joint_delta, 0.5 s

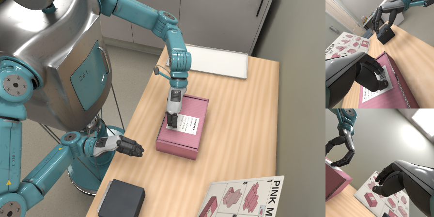R joints 41 63 -103 136 -77 -86 109, 387 -203 127, 87 9 -48, 48 5 88, 13, tips 15 33 125, 21 61 126, 4 61 125. L joints 65 23 -67 99 69 -64 -13, 456 -18 91, 3 -2 -100, -19 98 -3, 30, tips 15 -24 124, 21 -69 125, 4 -69 125. Torso joints 303. Base. Camera 568 -504 848, -17 56 -81, 96 29 0

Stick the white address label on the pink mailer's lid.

R500499500502500499498500t500500499i500500500m500500500 L522529525544521467532500t500500501i500500500m500501500 B500500500
